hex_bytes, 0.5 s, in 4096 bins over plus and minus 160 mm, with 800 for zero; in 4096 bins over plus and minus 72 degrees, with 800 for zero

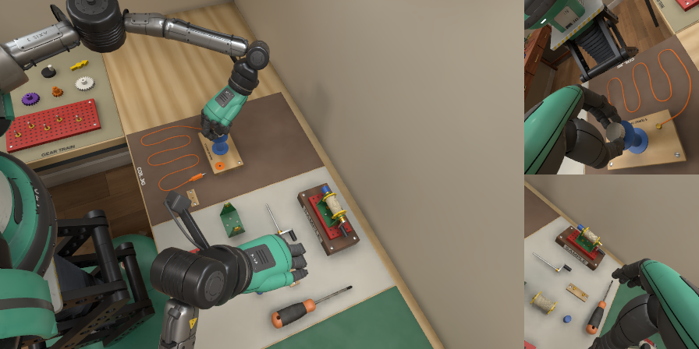R 31 557 140, 0 100 0, 89 0 45, 96, tips 15 -12 123, 21 106 124, 4 106 125, -13 107 122, -28 104 102. L -69 686 522, 0 100 -1, 78 0 63, 19, tips 15 -31 124, 24 -64 126, 5 -65 125, -10 -43 56, -22 -42 51. Base. Camera 785, 5 87 50, 100 -6 0

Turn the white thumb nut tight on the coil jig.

8008008008008008000008008008008008008008008008008008008008008008007F08047FD8047FAA0DB878058AC82781277C8147FE784816800800800800800800800800800
